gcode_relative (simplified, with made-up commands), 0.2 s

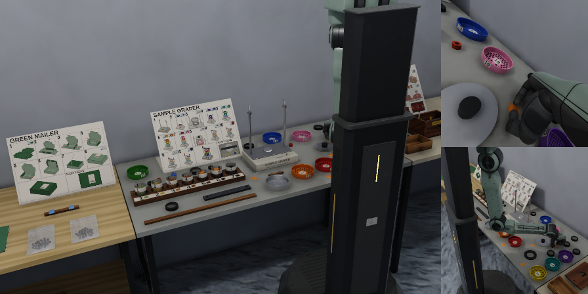R 497 -194 -3, 3 0 -100, 99 14 3, 5, tips 22 38 128, 24 71 130, 8 52 84, -14 50 74. Base. Camera -1335 847 957, 88 -21 -42, -26 -96 -6

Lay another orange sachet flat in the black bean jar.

G91 G1 X0.0 Y1.0 Z11.4 A0.0 B0.0 C0.3 S4.1
M100 (thumb) 0.0 -1.0 1.0
